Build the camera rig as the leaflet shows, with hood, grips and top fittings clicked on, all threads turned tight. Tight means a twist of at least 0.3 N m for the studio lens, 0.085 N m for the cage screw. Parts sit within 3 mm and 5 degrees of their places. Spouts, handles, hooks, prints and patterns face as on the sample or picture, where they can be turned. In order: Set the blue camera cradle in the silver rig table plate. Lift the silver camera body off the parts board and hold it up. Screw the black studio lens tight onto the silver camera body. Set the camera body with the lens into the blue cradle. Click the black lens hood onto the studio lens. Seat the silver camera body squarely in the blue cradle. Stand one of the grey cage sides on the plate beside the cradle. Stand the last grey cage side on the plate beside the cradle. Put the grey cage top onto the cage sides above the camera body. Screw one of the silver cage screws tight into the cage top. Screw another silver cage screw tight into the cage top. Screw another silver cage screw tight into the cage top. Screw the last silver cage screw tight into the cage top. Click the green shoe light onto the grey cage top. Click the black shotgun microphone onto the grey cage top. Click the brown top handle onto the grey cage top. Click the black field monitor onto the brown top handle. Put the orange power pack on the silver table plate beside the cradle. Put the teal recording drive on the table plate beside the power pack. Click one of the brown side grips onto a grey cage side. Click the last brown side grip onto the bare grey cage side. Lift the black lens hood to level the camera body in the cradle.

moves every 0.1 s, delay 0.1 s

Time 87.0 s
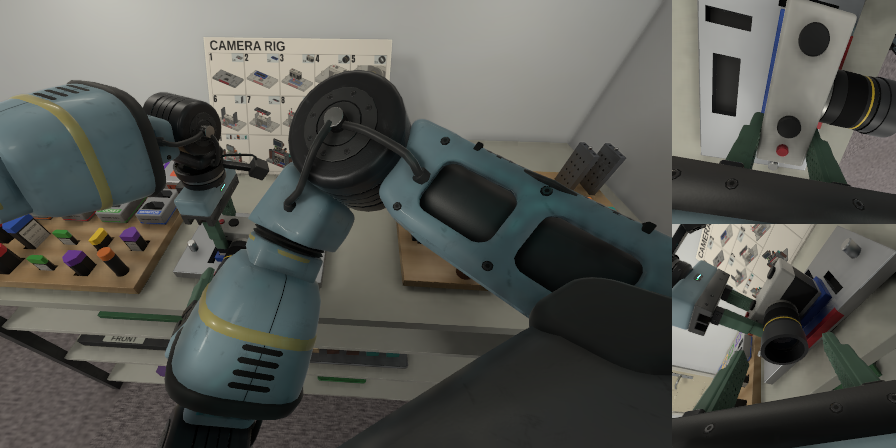C547 R462597311483525595572569495080e507534307 L451601338499600498489498401042e425531268 E473547

R500500500 L500505499500500500500
L500505500501500500500
hold
L500502501500500500500
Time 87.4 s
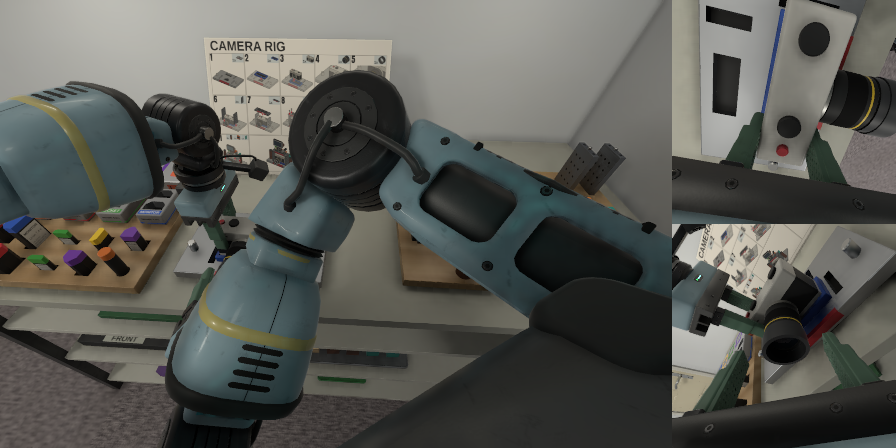C547 R462597312483525595572569495080e507534307 L451601339499600500489500401042e424531268 E473547

L500501500
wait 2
L500501500500500500510
L500501500500500500503
L500501500500500500505
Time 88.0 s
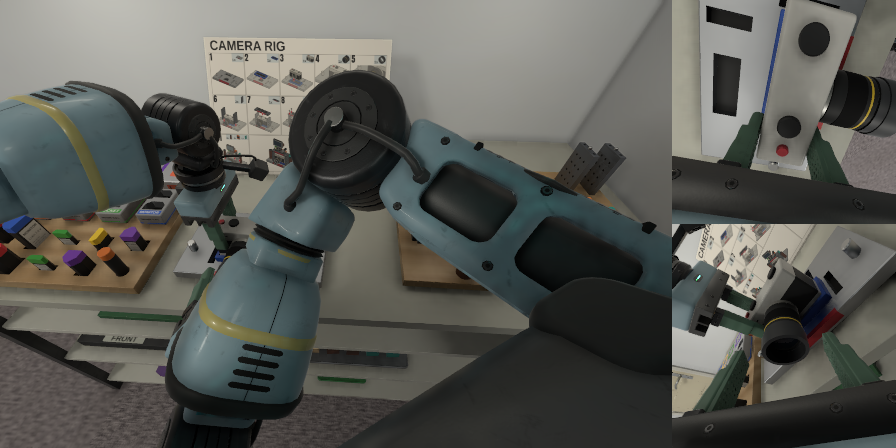C547 R462597312483525595572569495080e507534307 L451601339499600500489500401051e424531268 E473547

hold
L500500500500500500509
hold
hold
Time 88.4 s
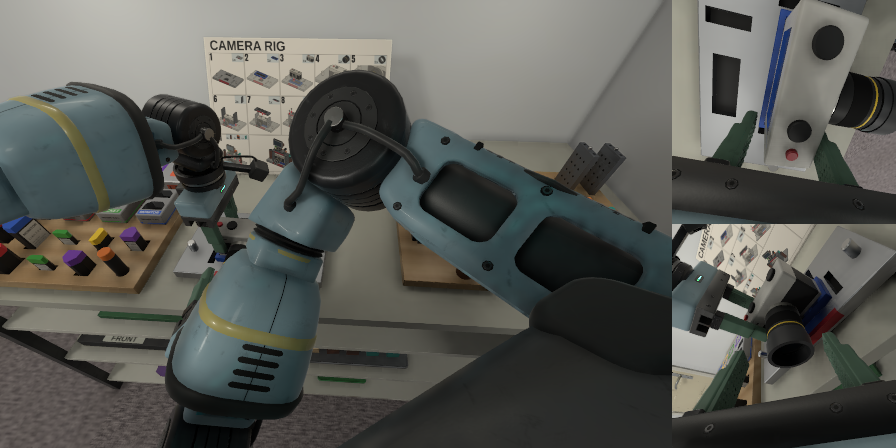C547 R462597312483525595572569495080e507534307 L451601338499600500489500401056e424531268 E473547

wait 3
L500499501501500500460
L501499501501499500460
L500501500500499500460
L501505500500500500460
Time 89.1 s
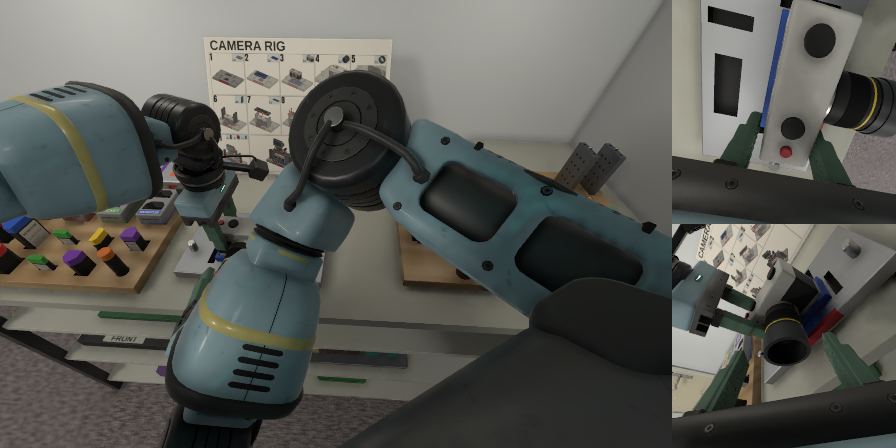C547 R462597312483525595572569495080e507534307 L451601339499600501490500401042e424531268 E473547

L500507501500500500490
L500509501500500500490
L500511501500500500490
L500513501
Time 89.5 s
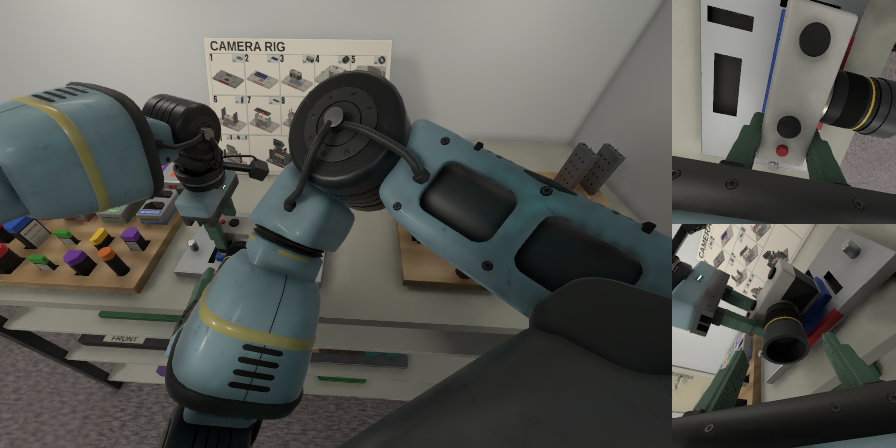C547 R462597312483524595572569495080e507534307 L451601339499600500490500401042e424531268 E473547

L500515501
L500516501
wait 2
L500508501
L500501501
L501498501
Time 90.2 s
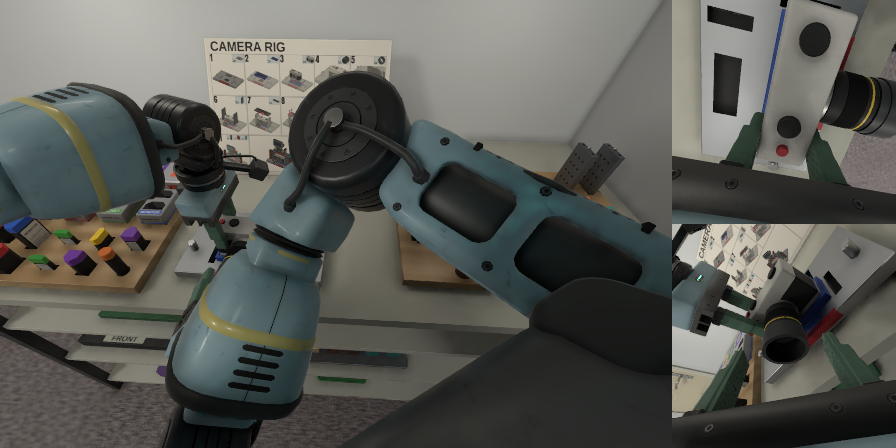C547 R462597312483525595572569495080e507534307 L451601339499600500490500401042e424531268 E473547

L501496501
hold
hold
hold
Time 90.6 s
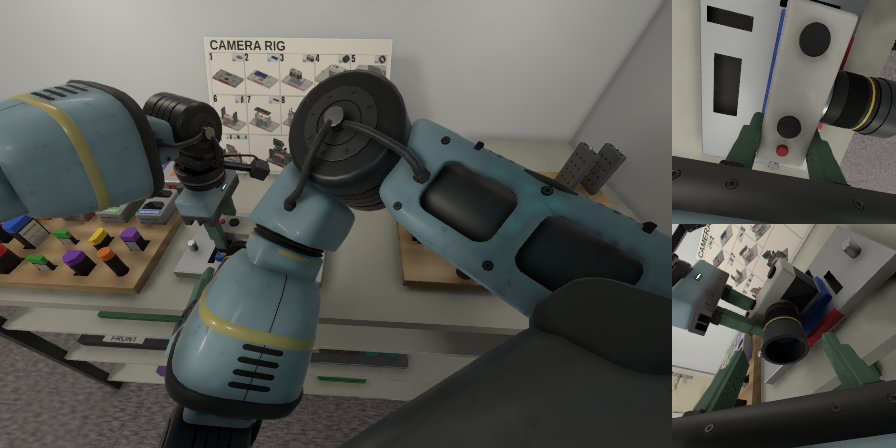C547 R463597312483525595572569495080e507534307 L451600339498600500490500401042e424530268 E473547

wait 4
L500496500
L500494499
hold
hold
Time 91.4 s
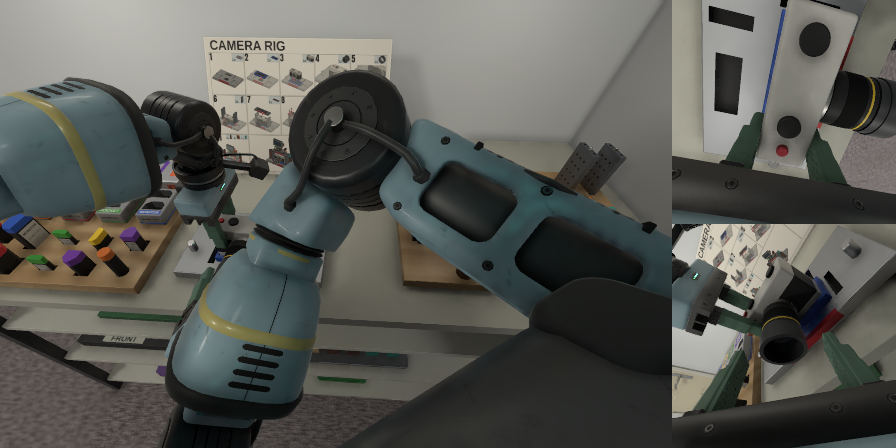C547 R463597312483525595572569495080e507534307 L451600338498600501490501401042e424530268 E473547

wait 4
L500498499498500499500
hold
L501498499
hold
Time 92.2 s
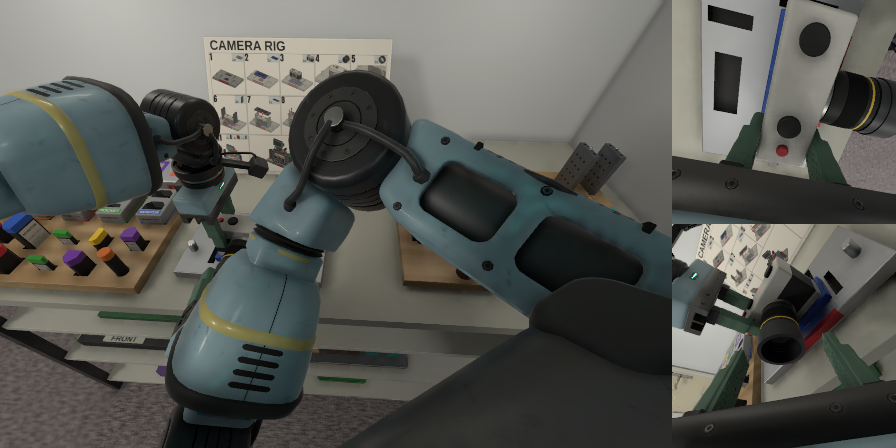C547 R463597312483525595572569495080e507534307 L451600338499600500490499401042e424530268 E473547

hold
hold
L500498498
L500499498498500500500
hold
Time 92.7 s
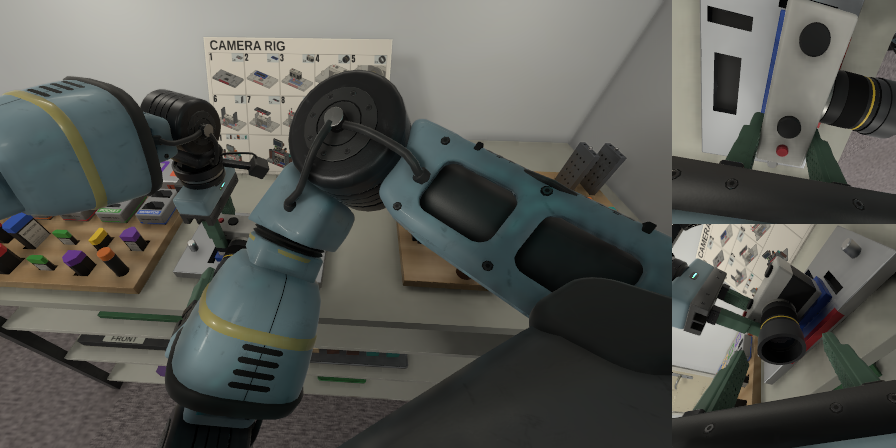C547 R462597311483525595572569495080e507534307 L451600338499600500490500400042e424530267 E473547

hold
hold
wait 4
L500499498
L500501498
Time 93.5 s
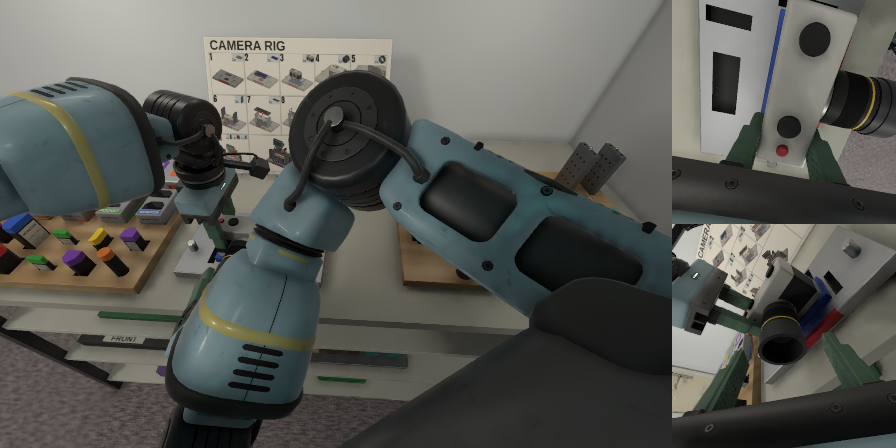C547 R462597311483525595572569495080e507534307 L451600338498600499490499400042e424530268 E473547

L500503498
L501503498499501499500
L501503498
L501504499499501500500
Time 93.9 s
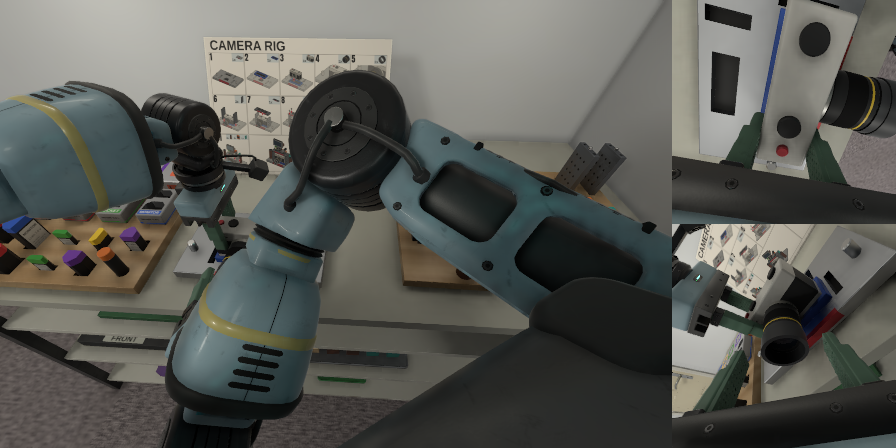C547 R462597312483525595572569495080e507534307 L451601338499600499490499400042e424531268 E473547

L500503499499501500500
L500501499
L500501499499500500500
hold
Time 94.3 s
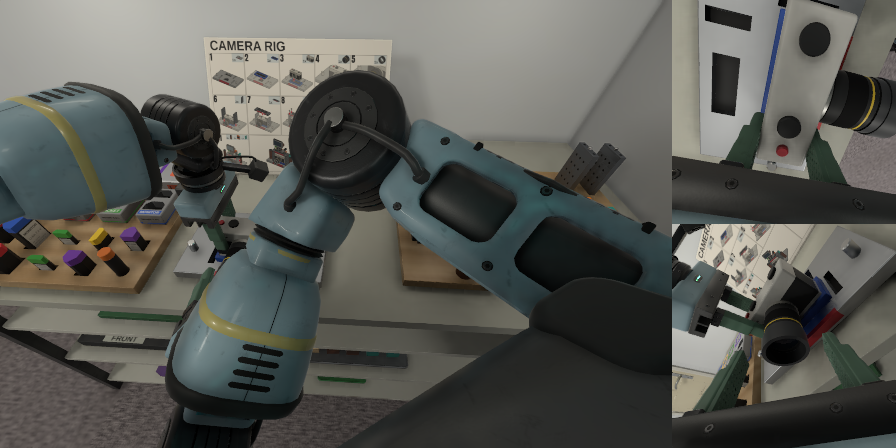C547 R462597312483525595572569495080e507534307 L451601338499600500490500401042e423531268 E473547

hold
hold
hold
L500501499499500500510
L500501499499500500503
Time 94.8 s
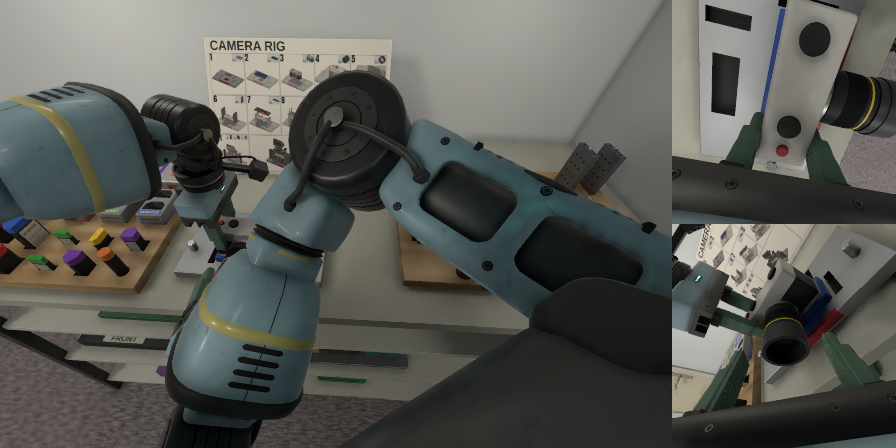C547 R462597312483525595572569495080e507534307 L451601338499600500490500400042e423531268 E473547

L500501500499500500503
hold
L500500500500500500505
hold
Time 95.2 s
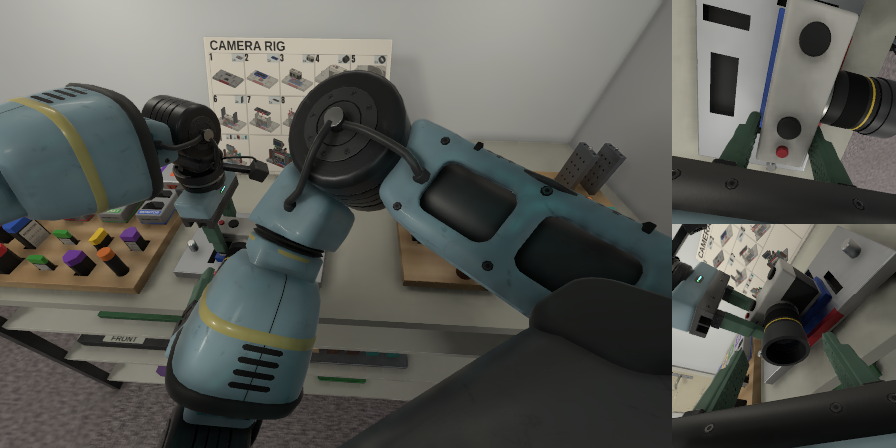C547 R462597312483525595572569495080e507534307 L451601338499600499490499400054e423531268 E473547

L500499500
hold
hold
hold
L500500500500500500516
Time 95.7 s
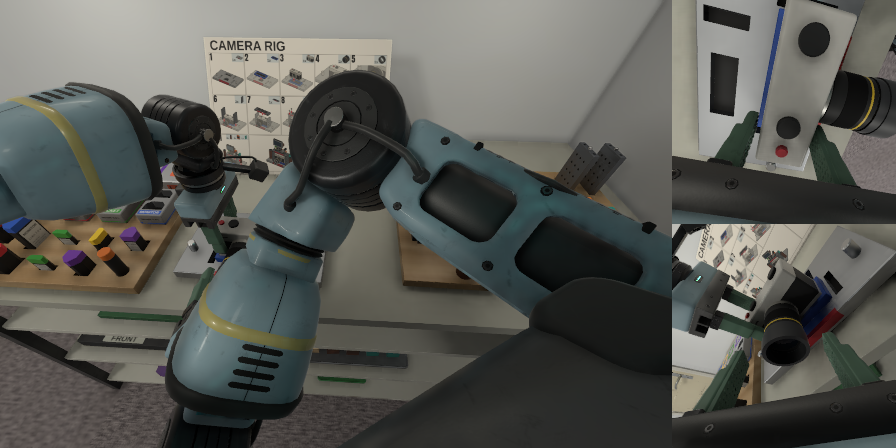C547 R462597312483525595572569495080e507534307 L451601338499600500490499400054e423531268 E473547

hold
hold
hold
R500493500 L500494500
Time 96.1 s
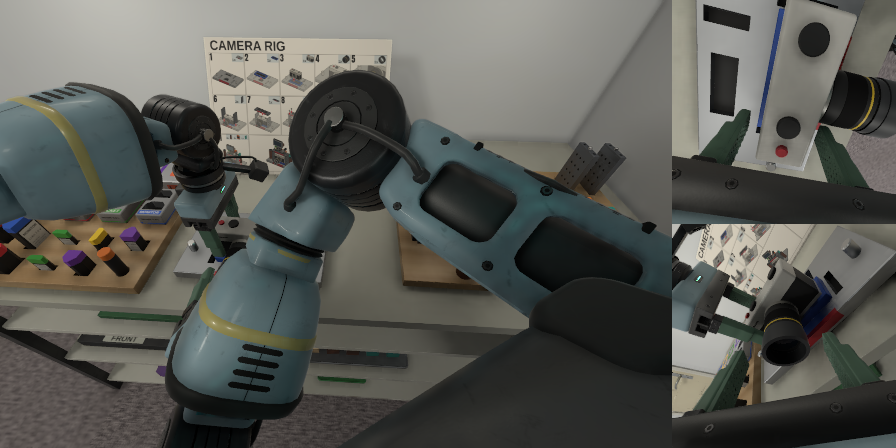C547 R462597312483525595572569495080e507534307 L451601338499600500490499400070e423531268 E473547

R500481500 L500482500
R501466501499501501500 L500468500
R502453502499501502500e511455498 L500455499500501500500e502476496
R508459508495506507500e516453499 L498447493500503500500e497468491
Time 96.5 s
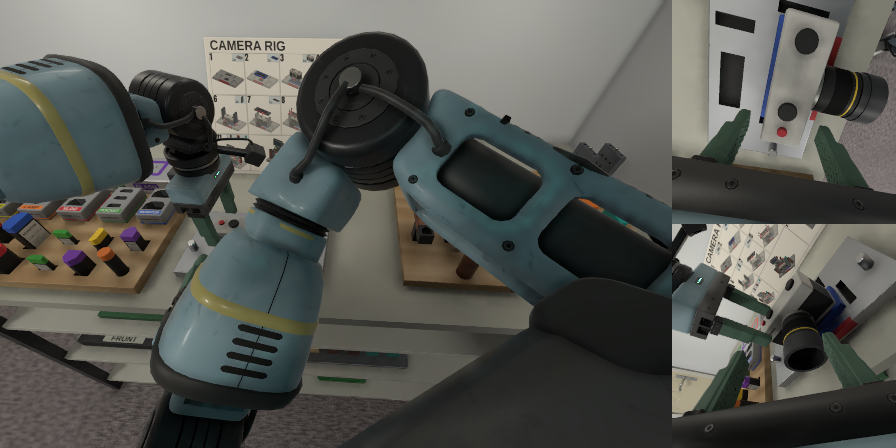C547 R463587312484525595571570493080e509528308 L451591338499600500490500401070e423527267 E473547

R517480516488513514500e522463504 L493445484500508500500
R523501523484518519500e524475508 L487451472500514500500
R524513523484520520500e523482509 L482461460500520500500
R525518521484521520500e524490512 L478470451499524500500
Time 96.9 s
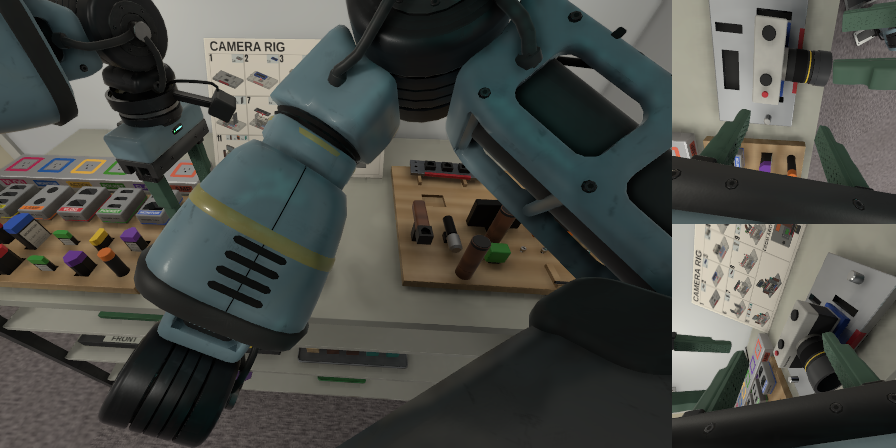C547 R470580320495539592551580468080e517512309 L447570329499600500475500403070e417514261 E473547

R526519519485522520500e529501519 L476476447499525500500
R528518518486523520503 L476479447499526499500
R530518516487524520500 L475481446499527499500
R531514513489525519500 L475483445499528500500
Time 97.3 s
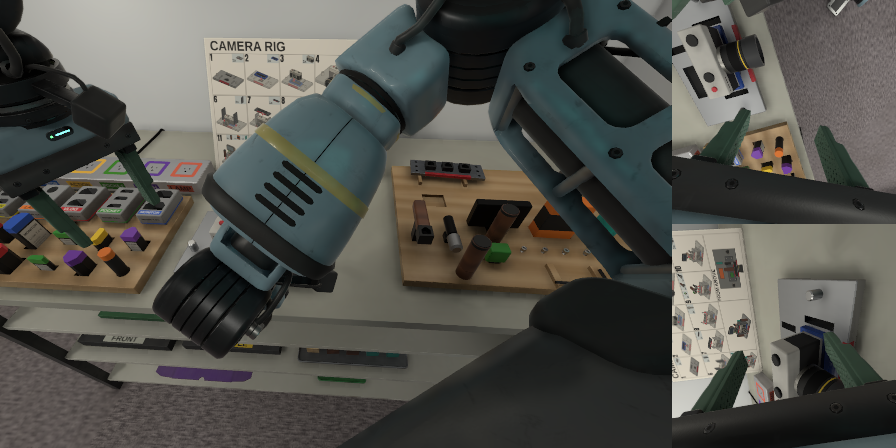C547 R482588328509559580510579440083e529511317 L437559307500600500441500419070e399506243 E473547

R532513509490526518500 L475485443499528500500e467500452
R533511506491527518500 L475487443499528500500e469504450
R535508504492527517500 L475490444499528500500e472508449
R536505501493527517500 L475493445499527500500e475512449
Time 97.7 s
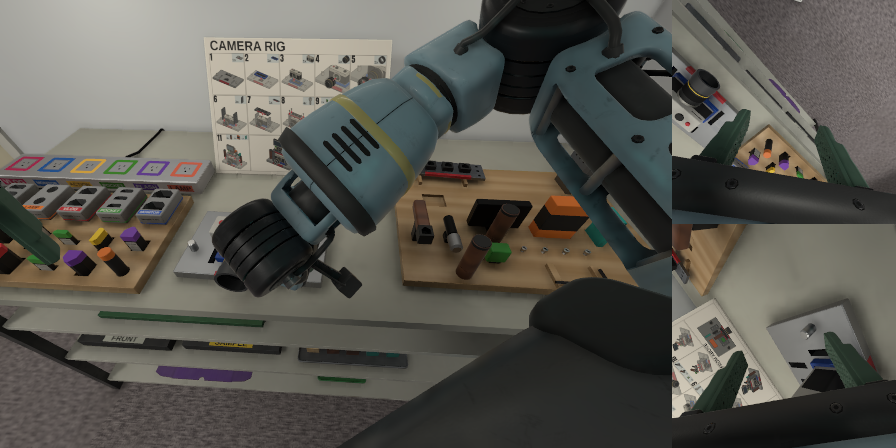C547 R496594331518574565464566435083e546517325 L427552283499600501413500450070e384506222 E473547

R536503498493528516500 L476495447499526500500e479515451
R536499496494529515500 L479497453499523500500e484516457
R536496494495529515500 L482498461499520500500e488515462
R534494492496529515500 L487501471499515500500e492513471
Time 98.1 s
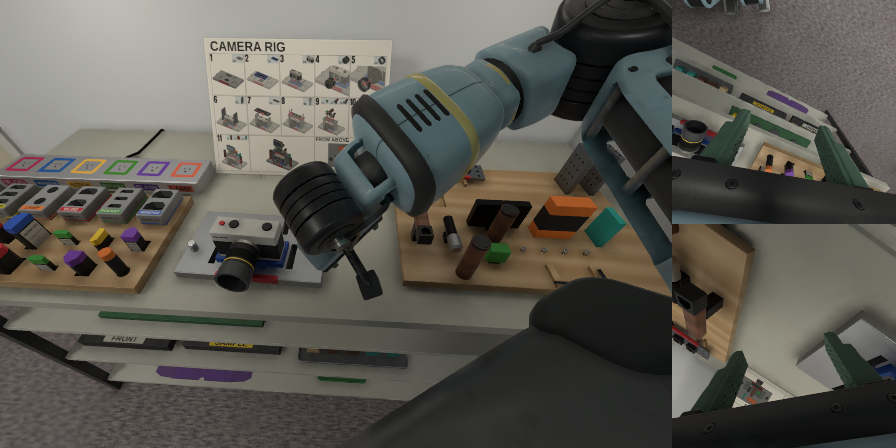C547 R512595330523584549426547453083e565520328 L417550262500600501401500484070e375512201 E473547

R531493491497530514500 L492507481499509500500e495511481
R527492490497531513500 L496508491499505500500
R522491490497531513500 L498505497
R517490490497531512500
